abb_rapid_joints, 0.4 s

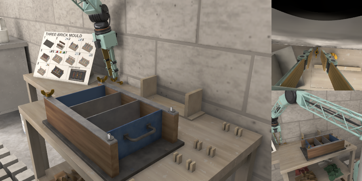R joints -24 64 56 -8 50 38, 1046 411 56, 21 -2 -98, -16 -99 -2, 34. Torso joints 159. Base. Camera 163 -610 448, 68 65 -35, 69 -73 -2
MoveAbsJ [-23.8,64.0,55.8,-7.6,49.9,37.6], vmax, fine, tool0;
g_MoveTo 33.8;
Set_torso [158.6];
Set_base [0.0,0.0,0.0];

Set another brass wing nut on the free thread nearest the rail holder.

MoveAbsJ [-23.8,65.2,56.3,-8.0,47.9,38.6], vmax, fine, tool0;
Set_base [-0.1,0.0,0.0];
